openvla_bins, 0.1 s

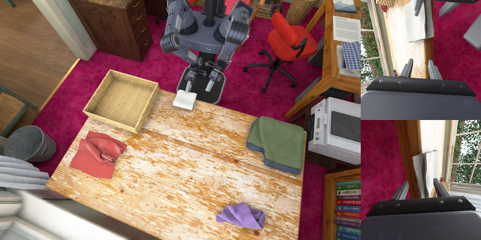R 53 -207 1265, -29 96 -1, -16 -5 -99, 66. L 189 -207 1198, -43 86 26, 35 -10 93, 40. Base. Camera 1837, -4 -41 -91

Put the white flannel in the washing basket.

127 132 127 128 128 128 161 128 128 128 128 128 128 93 128 128 128
